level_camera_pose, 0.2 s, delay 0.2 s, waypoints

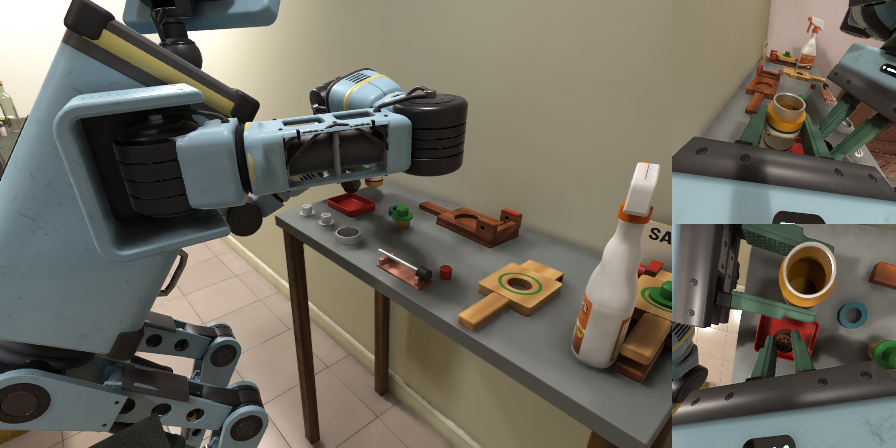R 22 300 875, 16 94 30, 88 1 -48, 21. L 81 274 905, 57 19 -80, -82 1 -58, 43. Base. Camera 366, -2 42 91, 100 4 0
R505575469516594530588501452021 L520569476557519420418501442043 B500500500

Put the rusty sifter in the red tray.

R505578469516594530588501452011 L520568476557519420418501442034
